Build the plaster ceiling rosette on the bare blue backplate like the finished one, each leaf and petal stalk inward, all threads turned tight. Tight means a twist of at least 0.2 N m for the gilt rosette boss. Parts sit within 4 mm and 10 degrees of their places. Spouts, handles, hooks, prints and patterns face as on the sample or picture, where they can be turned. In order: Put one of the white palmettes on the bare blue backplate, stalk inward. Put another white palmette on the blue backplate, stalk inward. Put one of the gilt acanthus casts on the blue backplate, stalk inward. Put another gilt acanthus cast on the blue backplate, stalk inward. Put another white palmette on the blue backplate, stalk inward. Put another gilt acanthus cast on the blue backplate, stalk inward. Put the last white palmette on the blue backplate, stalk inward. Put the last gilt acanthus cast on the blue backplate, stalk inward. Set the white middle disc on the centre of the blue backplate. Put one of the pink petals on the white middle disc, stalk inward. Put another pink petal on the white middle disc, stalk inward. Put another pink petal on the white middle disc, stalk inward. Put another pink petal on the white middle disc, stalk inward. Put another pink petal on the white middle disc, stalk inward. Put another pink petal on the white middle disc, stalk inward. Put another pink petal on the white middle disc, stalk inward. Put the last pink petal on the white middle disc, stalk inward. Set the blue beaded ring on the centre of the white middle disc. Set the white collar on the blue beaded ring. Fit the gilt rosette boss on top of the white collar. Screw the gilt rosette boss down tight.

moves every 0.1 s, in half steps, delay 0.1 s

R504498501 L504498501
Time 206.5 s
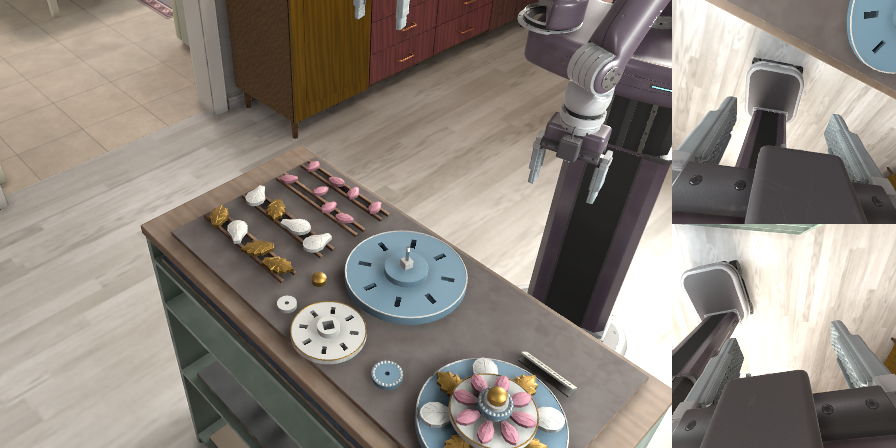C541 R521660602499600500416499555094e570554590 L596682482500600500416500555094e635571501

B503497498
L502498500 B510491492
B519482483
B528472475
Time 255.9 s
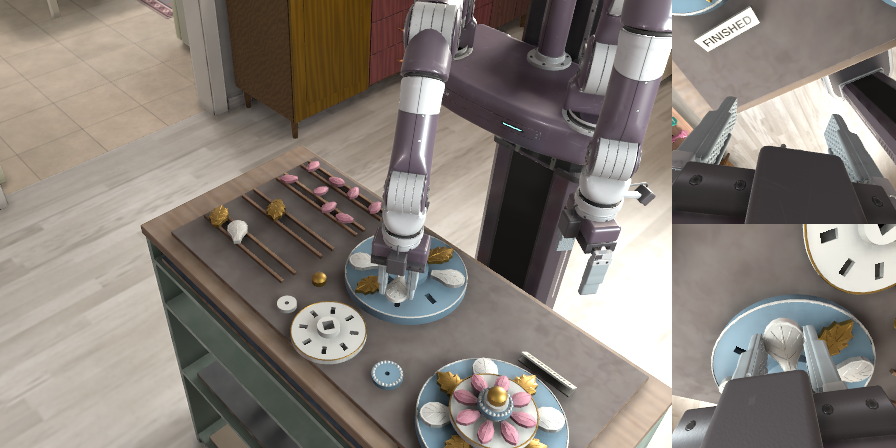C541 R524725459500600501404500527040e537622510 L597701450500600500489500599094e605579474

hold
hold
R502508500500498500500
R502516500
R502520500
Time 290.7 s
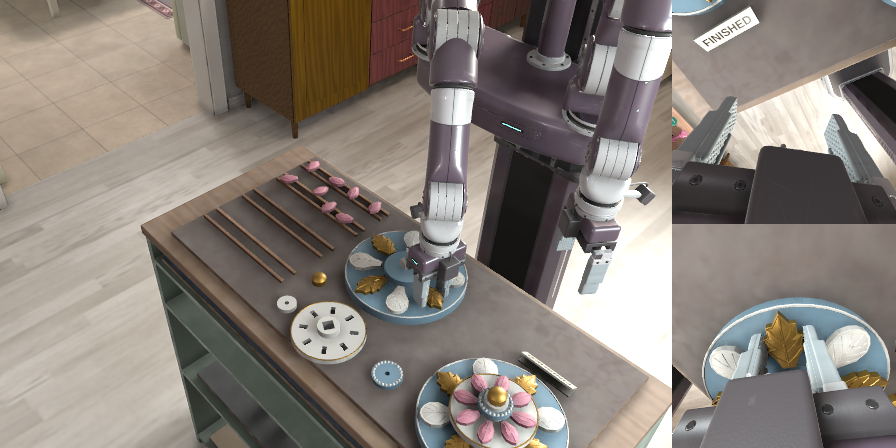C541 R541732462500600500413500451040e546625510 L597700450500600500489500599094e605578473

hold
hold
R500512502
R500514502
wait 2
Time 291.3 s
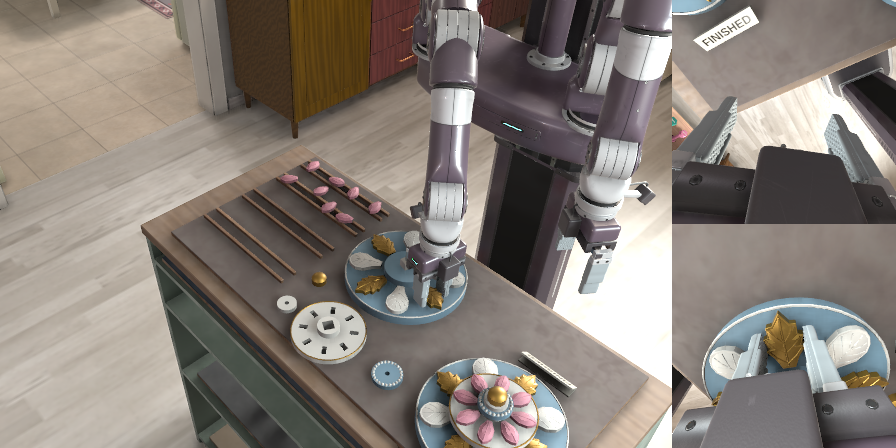C541 R541732462500600500413500451040e546626510 L597701451500600500489500599094e605578473

R500506502
R499498504
hold
R500496502
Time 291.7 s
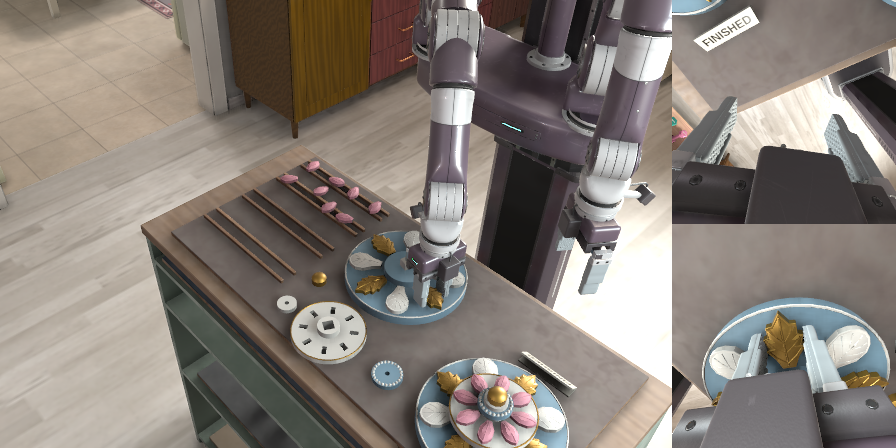C541 R541732462500600500413500451040e546625510 L597701450500600500489500599094e605579473

hold
hold
R500500502
R500504502
R500502502
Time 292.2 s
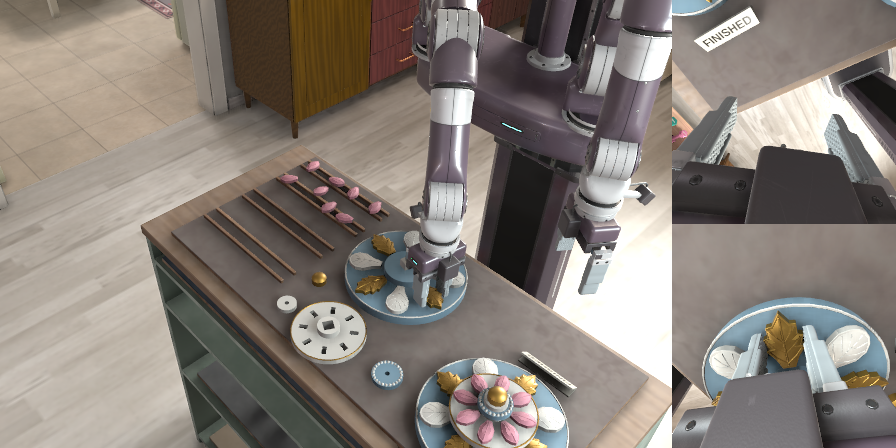C541 R541732462500600500413500451040e546625510 L597701450500600500489500599094e605578473

R502500502500500500510
R502500502500500500509
hold
R499498504
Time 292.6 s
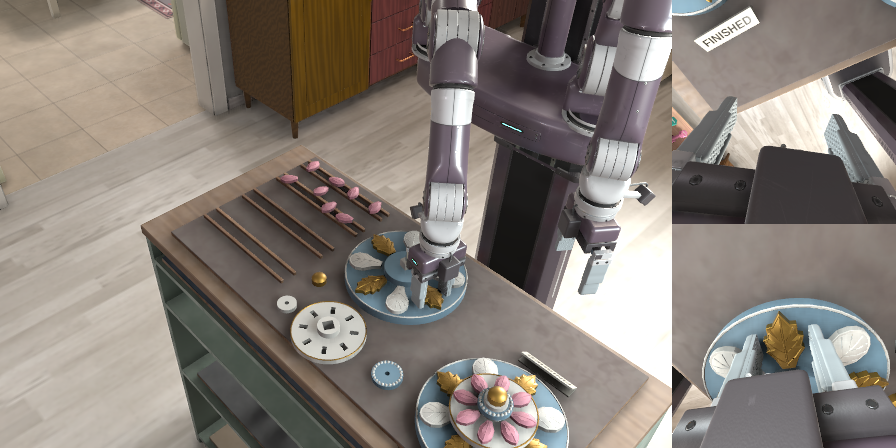C541 R541732462500600500413500451050e546625510 L597701450500600500489500599094e605578473

R499494504 L497498504
R499480504 L483500503
R499460506498498500500 L465504502500500500463
R489434516498490500500 L437510500
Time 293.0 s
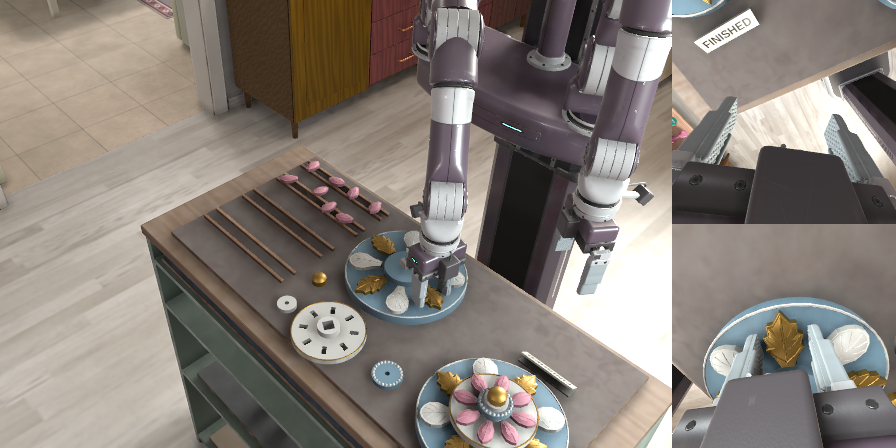C541 R541730462500600500413500451049e546624511 L596701450500600500488500599094e604579473

R476418530500482500500 L414512500
R459422553502476500500 L400514502
R446436571502476498500 L392516500
R438454584502474498500 L390516500499500504500
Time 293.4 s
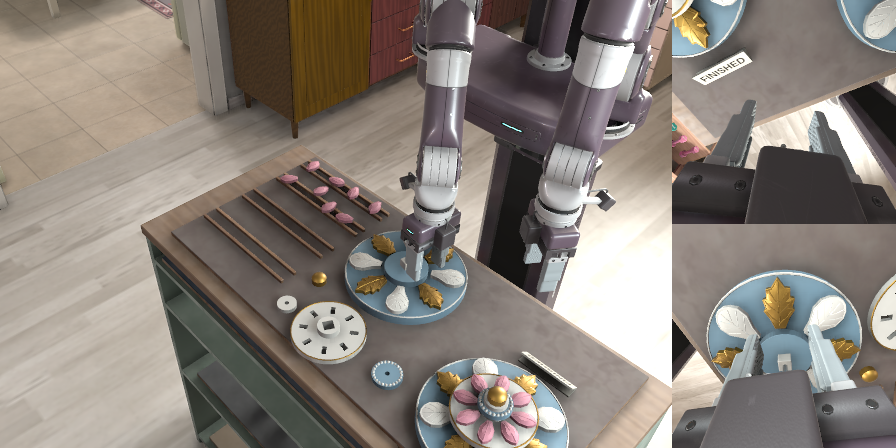C541 R536716467500600499419499441049e544609517 L580704450500600501488499599057e593582472

R434468589502474500500 L390516500
R432476591502474500500 L392516498
R432480593502474500500 L392516498499500504500
R430482593502474500500 L391516498
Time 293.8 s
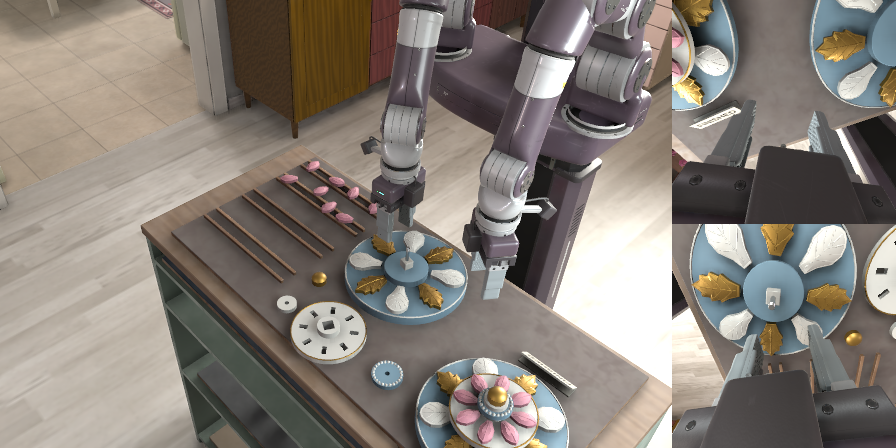C541 R522708485500600499432499427049e536597527 L557707449500600501488499599057e579589473

R430482593502474500500 L390516500
R430482593502474500500 L391516498
R434484591502474500500 L392516498499500504500
R440486580502478500500 L392516498
